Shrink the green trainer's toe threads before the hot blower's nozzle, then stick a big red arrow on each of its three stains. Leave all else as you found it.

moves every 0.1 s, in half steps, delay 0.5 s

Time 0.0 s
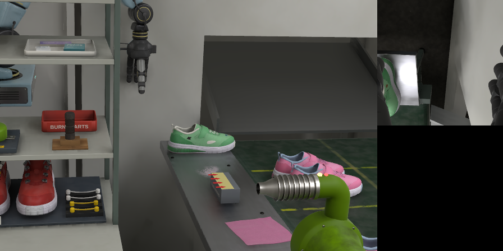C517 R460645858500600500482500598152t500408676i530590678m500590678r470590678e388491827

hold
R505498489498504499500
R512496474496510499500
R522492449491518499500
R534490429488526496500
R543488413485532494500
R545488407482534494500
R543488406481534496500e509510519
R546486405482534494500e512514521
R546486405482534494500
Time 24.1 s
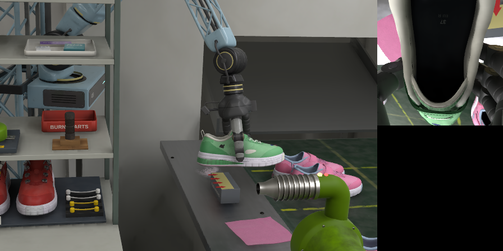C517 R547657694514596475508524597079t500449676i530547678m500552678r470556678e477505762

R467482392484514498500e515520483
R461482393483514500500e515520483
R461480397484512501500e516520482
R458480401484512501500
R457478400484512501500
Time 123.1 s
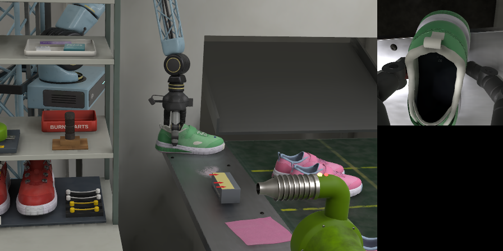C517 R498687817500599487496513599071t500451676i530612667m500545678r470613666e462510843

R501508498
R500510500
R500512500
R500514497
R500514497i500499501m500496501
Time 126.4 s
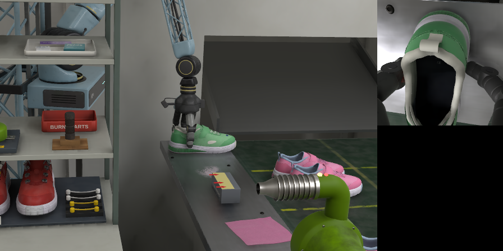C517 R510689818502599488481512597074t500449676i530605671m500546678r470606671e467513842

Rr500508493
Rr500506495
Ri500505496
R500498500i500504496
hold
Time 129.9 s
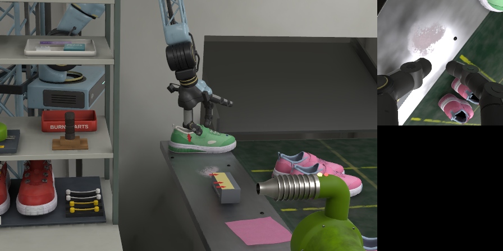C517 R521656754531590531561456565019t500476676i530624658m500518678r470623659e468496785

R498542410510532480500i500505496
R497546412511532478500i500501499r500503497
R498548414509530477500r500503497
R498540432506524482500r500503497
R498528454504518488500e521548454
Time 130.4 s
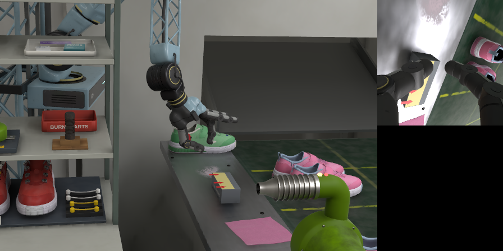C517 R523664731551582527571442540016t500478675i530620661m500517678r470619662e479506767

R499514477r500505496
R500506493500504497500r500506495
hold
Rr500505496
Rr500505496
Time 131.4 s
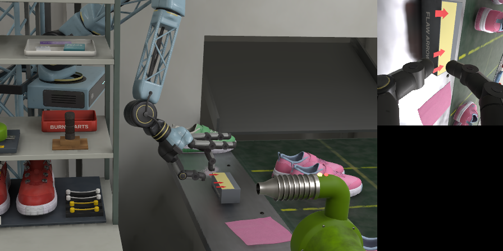C517 R523676706573567514566426513016t500479675i530624657m500518678r470619662e490525742

R503508502502500497500
R505518504502500494500
R510534503502502487500
R515542503503504482500
R515538503504502481500
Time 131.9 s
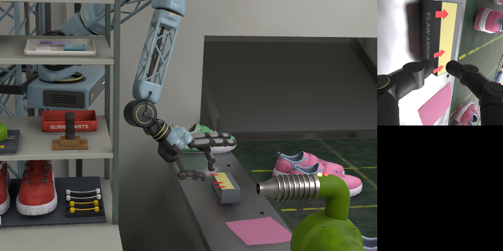C517 R523676706573567514566426513016t500479675i530624657m500518678r470624657e490525743

R516524505504500481500
R514512505503500482500
R513506502502502484500
R510504503501500488500
R507500500501500491500
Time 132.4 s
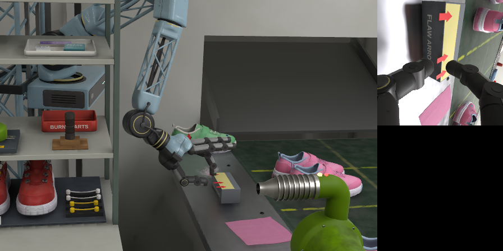C517 R525682707578561515560421511016t500479675i530624657m500518678r470625657e493534737

hold
hold
hold
Rt500503500m500496500
Rt500504500m500495500
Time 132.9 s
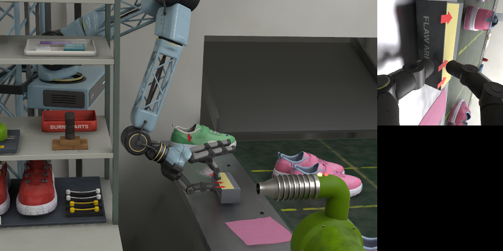C517 R528685707586549515548413509016t500479675i530624657m500518678r470625657e496543729

Rm500495500
Rt500504500m500495500
Rt500504500m500495500
Rt500504501m500495500
Rt500504501m500495500
Rt500502499i500499501m500496498r500499501
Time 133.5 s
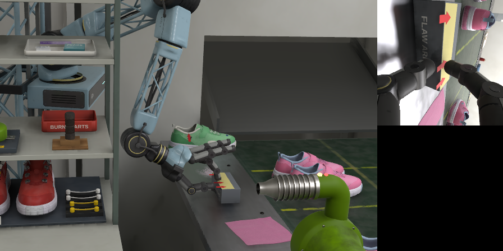C517 R529685707587547516546412508010t500481675i530624657m500515678r470625657e496544728

Rt500504498i500497503m500492496r500495504
Rt500507496i500493506m500488494r500493506
Ri500492507r500493506
Ri500491507r500492506
Ri500492506m500490496r500492506
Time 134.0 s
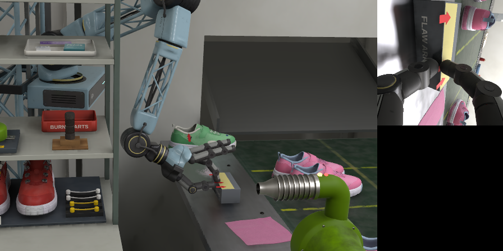C517 R529685707587547516546412508000t500486676i530624657m500510679r470625657e496544728

Ri500492506r500492506
Ri500492505r500492505
R501502498r500492505
Ri500497502r500492505
Rt500506498i500495503r500492505
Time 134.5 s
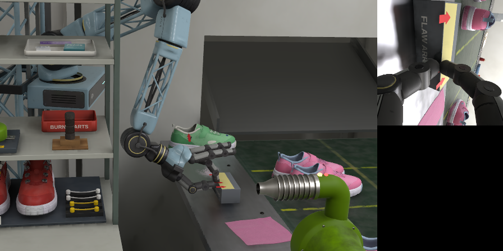C517 R529685707587547516546412508000t500487675i530615665m500508677r470616664e496544728

hold
Ri500497501r500496502
Ri500498501
R503496500
R503492500i500496502r500498500
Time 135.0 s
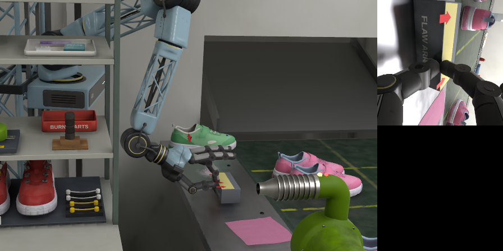C517 R529685707587547516546412508000t500487675i530607671m500508677r470604672e496545728

R500486500
R499480502500500503500i500498501r500497501
R500464500499500509500i500498501m500490496r500498501
R503448502495500516500
R505440514495494521500e475410576
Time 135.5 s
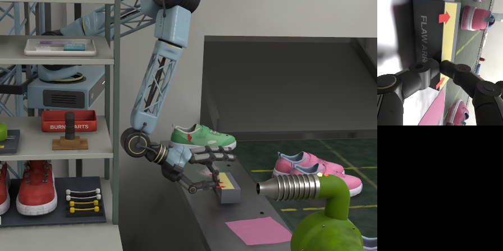C517 R529685707587547516546412508000t500487675i530602673m500508677r470599675e495544728

R509440529494488523500e473412582
R514450552494478518500e475428576
R517460572493468513500
R519474583493464510500
R520478581493464510500
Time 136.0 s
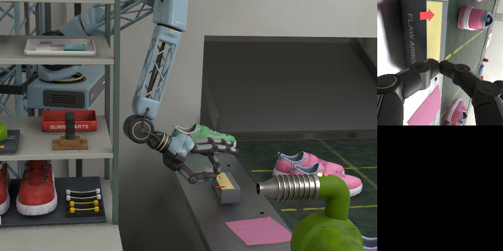C517 R529676708583554515553416510000t500488675i530598675m500507677r470595676e492534734

R521484584496462509500
R521490587496462509500
R523498588494462508500
R522500590494462508500e508492557
R520502588494462508500
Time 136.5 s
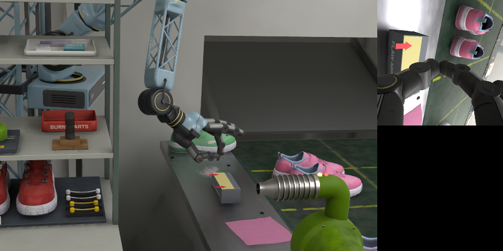C517 R533666724570565529559424528000t500488675i530598675m500507677r470595676e487517752

R520506588493464510500
R520506591493464510500
R521506594491462509500
R520504596493460507500
R519502597493460507500
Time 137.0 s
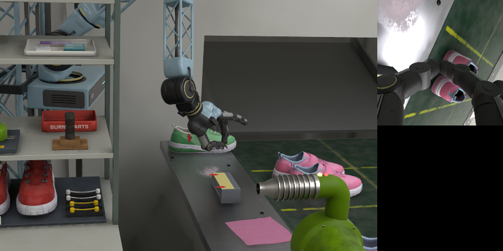C517 R538665746552572546551431551000t500488675i530598675m500507677r470595676e486513765

R517498596493462507500
R517496596491464509500
R517496596491464509500
R517496599491462506500
R516498601491462506500
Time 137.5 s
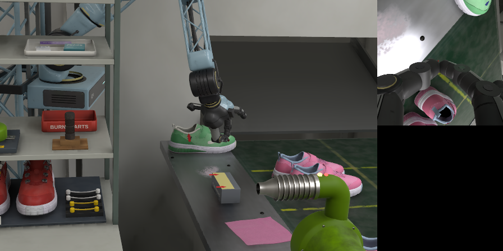C517 R542666770529579554535438570000t500488675i530598675m500507677r470595676e488512779

R513498601491462506500t500504498i500499500m500493497
R513502601491462506500t500502499m500498499
R513506598491464506500t500499500i500501500m500501500
R508516577492474504500i500501500
R505524555496484502500t500499500
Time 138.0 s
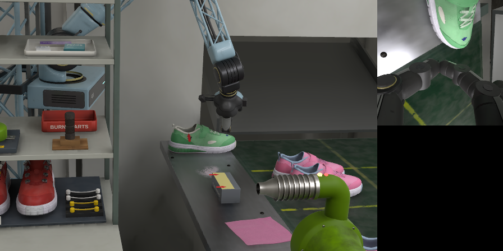C517 R546666795506584554513446583000t500488675i530598675m500507677r470595676e488513796

R501526530499492502500t500498500m500501500
R499522514t500496500m500503500
R499512504t500496500
Ri500507496m500504500r500508496
Rt500499500i500514491m500504500r500517491
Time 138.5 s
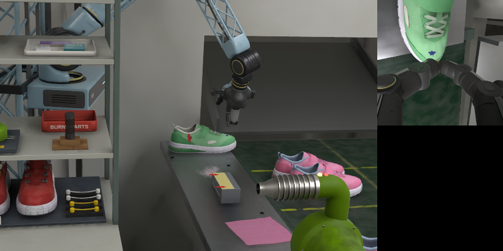C517 R548668818487588546490453588000t500487675i530598675m500509678r470595676e488518813

R500500500i500520487r500520488
R500502500i500519487r500516490
R503506500499500512500i500513490r500514489
R504512498496500522500i500507494r500510492
R507516500496500526500i500504496r500507494
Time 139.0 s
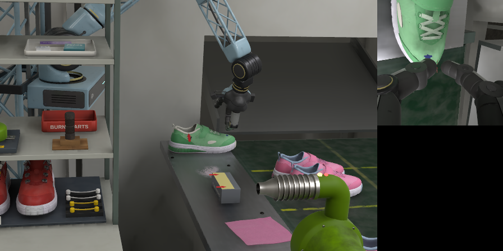C517 R548672821485588545489453588006t500483675i530601674m500512678r470598675e490521815

R504516501495500524500
R502512497497500515500
R500512493r500501499
R500508490
R500508490498500499500
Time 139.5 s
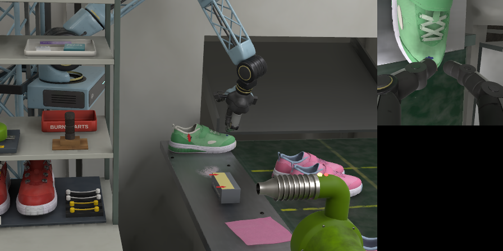C517 R549673821477587544493454588008t500483675i530622659m500514678r470622659e493524817

R500508490496498499500
R499508492494498498500
R497508493494498498500
R499508494
R499508494496498499500
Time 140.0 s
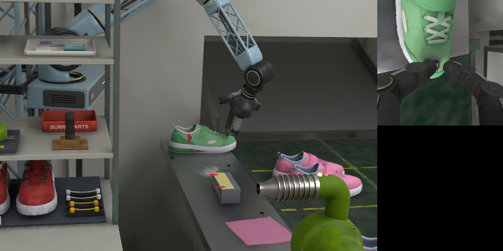C517 R549676819469585542497455589008t500483675i530624657m500515678r470624657e498531818

R499508494496498499500
hold
hold
hold
R499502502
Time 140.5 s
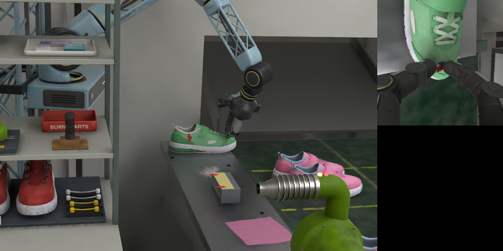C517 R549678818470587538496459591008t500483675i530624657m500515678r470624657e498532820

R500504500
R500506500
R501506498
hold
R498504499t500501500m500497499r500500501
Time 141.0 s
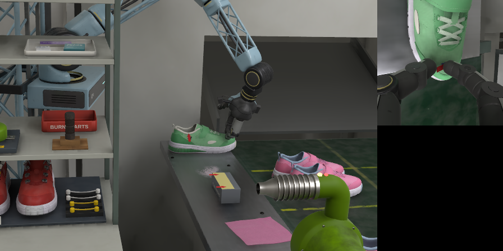C517 R549679817470588537495460592008t500483675i530624657m500515678r470624657e498533821

Rt500504499i500496504m500492498r500495504
Ri500494505r500493506
R500502500i500493506
Ri500492506r500498502
Ri500494505r500503498
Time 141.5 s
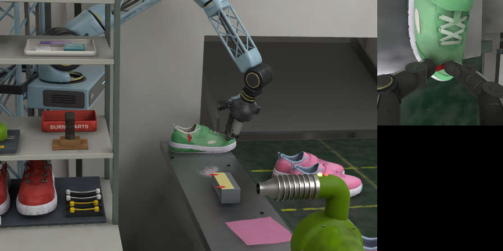C517 R549680817470588537495460592010t500482675i530624657m500516678r470624657e498534821

R498504499t500501499i500498501m500497498r500505496
R499506494t500496500i500506496m500504500r500505496
R499506492t500493500i500510492m500508500r500508493
R499506492t500492501i500509493m500508501r500505496
R499506494t500495501m500507501r500505496
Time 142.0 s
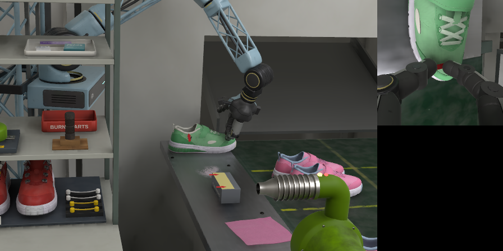C517 R549680817470588537495460591007t500483675i530616664m500514678r470615666e498534820

R500504497r500504497
Rt500499500m500504501
hold
hold
R502496501
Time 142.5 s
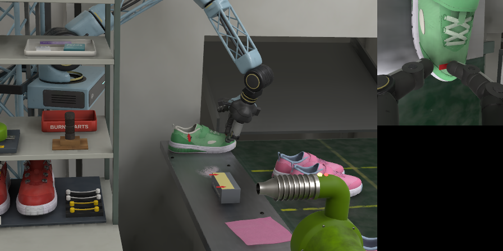C517 R549681815470588537495460591020t500477676i530623658m500520677r470622660e499534820

R502492501m500501501
R503482502m500499500
R506476502m500498500
R510464503
R510460503m500498500
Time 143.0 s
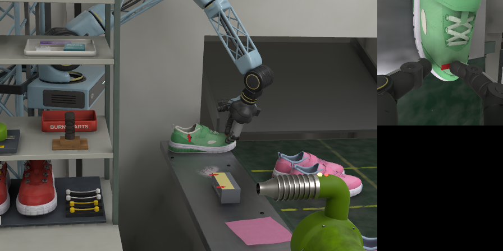C517 R549681815470588537495460591025t500476676i530625657m500524678r470625657e499534820

R507470500
hold
hold
hold
R501488488500502500500t500502500m500498500
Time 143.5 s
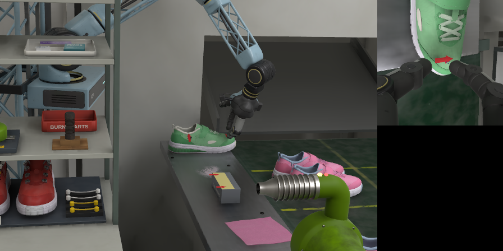C517 R551676816470588537495460592024t500476676i530625657m500523678r470625657e497532820

R501478471500504500500t500501500m500498499
R492476443502514497500t500504499i500498501m500493498r500497503
R481482424505522496500t500502500i500500499m500498500r500500501
R473490414506530495500t500502499i500499500m500497499r500499501
R470500415507534493500t500500501i500502499m500501501r500501499
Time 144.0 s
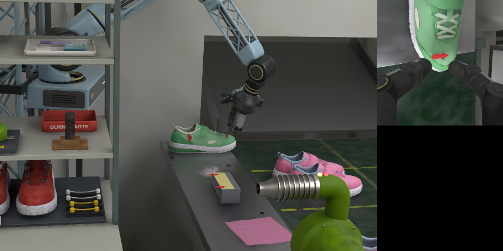C517 R551673816470588537495460592023t500476676i530625657m500522678r470625657e496530820

R470504419507538493500t500501500i500501500m500498500
R469506421507538493500t500504499i500498502m500494498r500499500
R472504423507536490500t500501500i500499500m500499500r500502498
R471506425507536490500m500502501r500504496
R471506427504536491500i500502498r500503497
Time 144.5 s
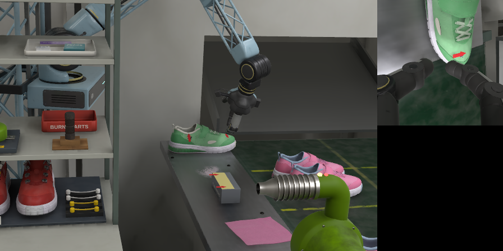C517 R548669800479587544509457590016t500479675i530623657m500518677r470623658e494524811

R470506429504536491500r500505496
R468504425504536491500i500501500r500503497
R464506420506538492500r500503497
R461506417506538492500r500505496
R458506418504536491500r500503497
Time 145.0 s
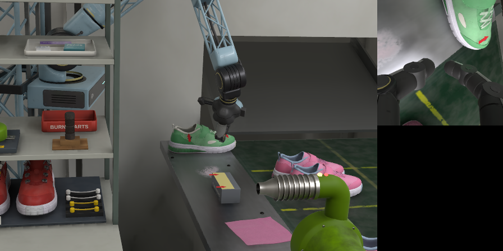C517 R541670780502585553534450579013t500480675i530623657m500517678r470621661e493519795

R458504418503536492500
R459504416503536492500r500505496
R461506420503538492500r500503497
R465508423503538490500
R469508431501536488500r500505496
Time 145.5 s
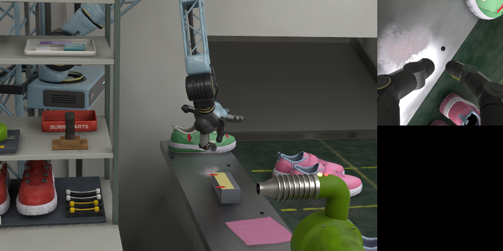C517 R532672760527581552554443562015t500480676i530625657m500518678r470621661e491516780

R476508438501536488500r500505496
R483510448499536487500
R488510455498536486500e508518471
R490512459498536486500e514520478
R494510464497536488500
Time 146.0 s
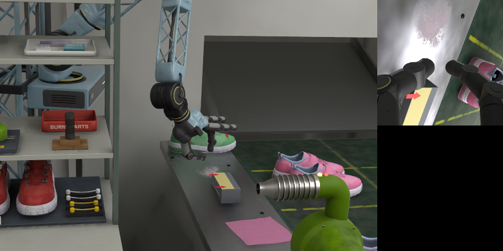C517 R523673739549577542566436540015t500480676i530625657m500518678r470619662e489516764

R498508472497528490500
R500506483497520493500
R501504491499510494500
hold
hold
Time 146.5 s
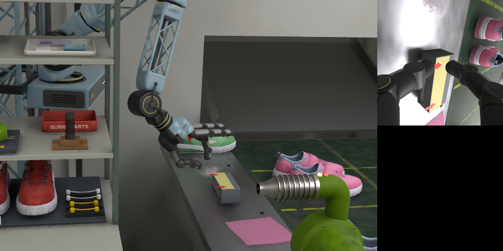C517 R520675726568570523568429519015t500480676i530625657m500518678r470625657e490520754

hold
R503508502501500496500
R508520503501500491500
R513534502502500484500
R518540503504500478500
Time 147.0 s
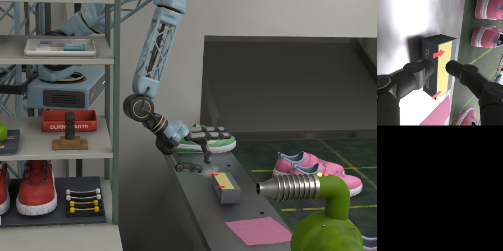C517 R520676723573567514566426512015t500480676i530625657m500518678r470625657e492523751

R518536503505500476500
R516526502504500478500
R515514503504500481500
R513506502503500485500
R513502502502500487500
R508502503501500491500
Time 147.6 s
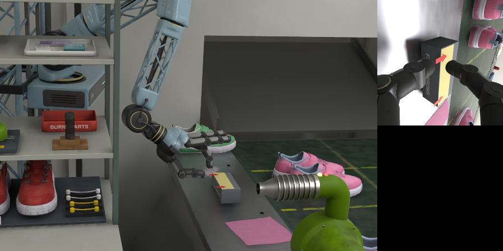C517 R523682723579559515558419511015t500480676i530625657m500518678r470625657e497534745

hold
hold
hold
Rt500503500m500496500
Rt500504500m500495500
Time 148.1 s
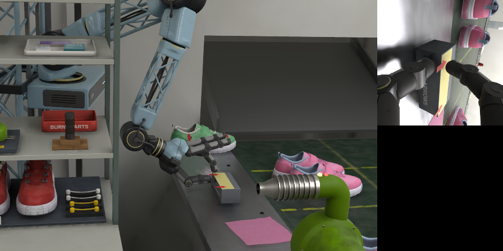C517 R527685724587546516545411508015t500480676i530625657m500518678r470625657e501546736

Rt500504500m500495500
Rt500504500m500494500
Rt500504500m500494500
Rt500504500m500494500
Rt500505500
Rt500501500m500498499
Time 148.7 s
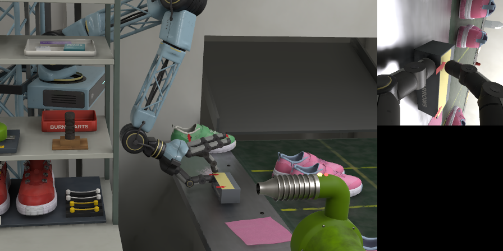C517 R527686724588544516544410508011t500482676i530625657m500516678r470625657e501547735

Rt500503498i500499501m500493497r500499501
R503500500t500506497i500495504m500489495r500495504
Rt500508496i500491508m500487494r500493506
Rr500493506
Rt500508497i500492506r500492506
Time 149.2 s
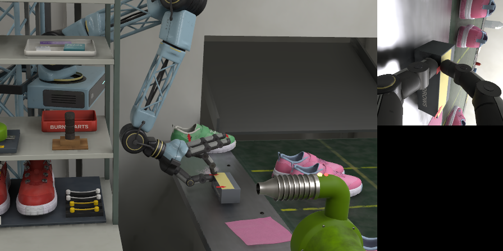C517 R527686724588544516544410508002t500485676i530625657m500510679r470625657e501547735

Ri500492506r500492506
Ri500492506r500492506
Ri500492505r500492505
Ri500495503r500492505
hold
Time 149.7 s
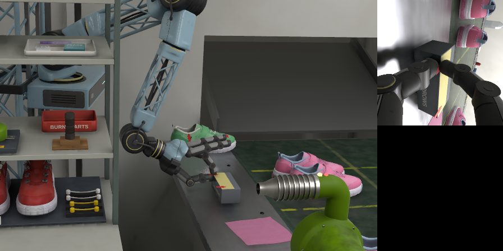C517 R527685724588544516544410508000t500486675i530618663m500508678r470619662e501547735

R502498501i500497502r500494503
R502492501i500496502r500495503
R502486501
R503480500r500496502
R503466500500500507500i500497501r500498501
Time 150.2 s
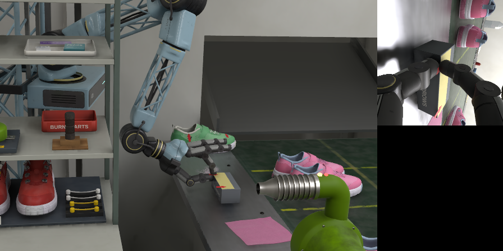C517 R527685724588544516544410508000t500486675i530606671m500508678r470607671e501547735

R504450501498500516500t500505498m500492496e473416557
R503442500497502525500t500501500i500499500m500497499r500501499
R502446497499506529500t500499500i500502499m500501500r500502499
R501458491504512532500
R503472490510516534500t500498500m500501500
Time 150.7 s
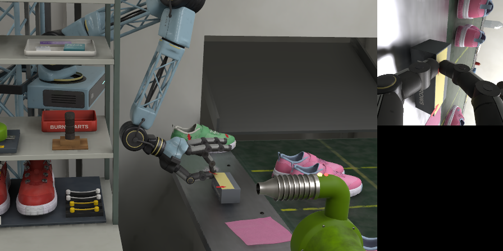C517 R527683724588545516544410508000t500487675i530602673m500507678r470600674e500544736

R507482493512520531500t500498500
R510488500512522528500t500496500m500503500
R512490514512524528500t500492500i500507496m500508500r500506496
R516490526510526527500t500489500i500514491m500512500r500515491
R521492542508530526500t500488501i500516489m500514500r500516490
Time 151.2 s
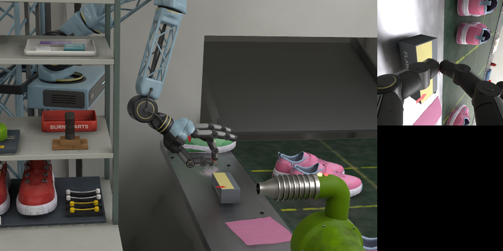C517 R527671723578561513561421505000t500487675i530601673m500508678r470601674e489521752

R525494558507532525500t500487501i500515489m500513500r500514490
R526496573506534522500t500487500i500511492m500513500e477470572
R523496581505536521500t500487500i500507494m500512500r500507494e481474575
R517496589502536518500t500487500m500512500r500506495e477478572
R510494591503534517500t500487500i500502498m500512500e476480564
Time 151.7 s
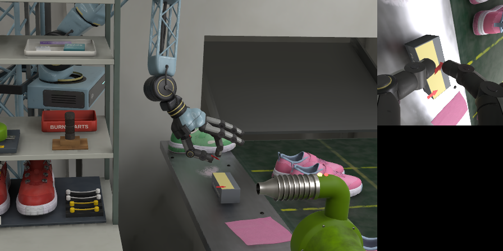C517 R530668725562578507578440483012t500480675i530607670m500515678r470607671e480507763

R502492593503534517500t500487500m500512500e472480556
R495490593504536515500t500487500m500512500
R484486590507536515500t500487500m500512500
R475484586508536516500t500490500m500510500
R471480578509534514500t500494500m500507500
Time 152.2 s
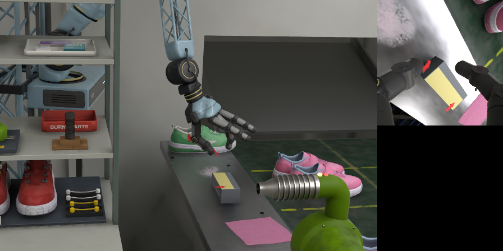C517 R535668742546588495578456456048t500462676i530623658m500534678r470622659e473500780

R465480576511532513500t500498500
R461478575512532514500
R457478573514534515500
R457476573514534515500
R458476576515532516500
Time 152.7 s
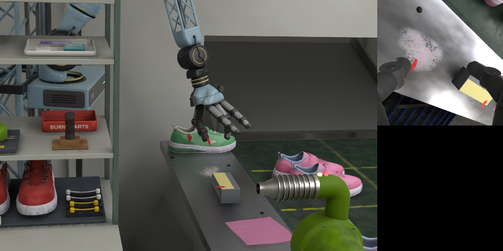C517 R532665765531594487565469430082t500445676i530625657m500551678r470624658e465495790

R460476580515532516500
R464478580515532516500
R471488575514528515500
R477500562512524514500
R489514536509514509500
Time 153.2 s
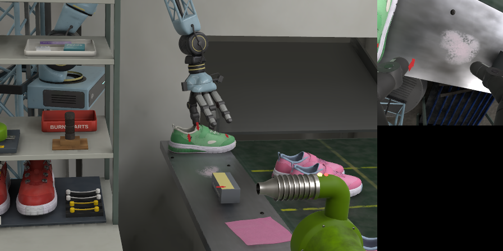C517 R522659784516598489543483411088t500443676i530625657m500554678r470624658e456489790

R495522516504506505500
R500518503
hold
hold
hold
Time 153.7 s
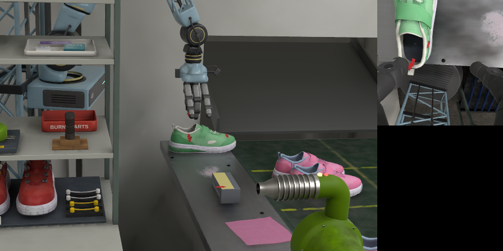C517 R513655804502600498519498402088t500443676i530625657m500554678r470624658e453488790

hold
R506520499501498498500
R509540501501496498500e542522496
R509554501500494500500
R505554506
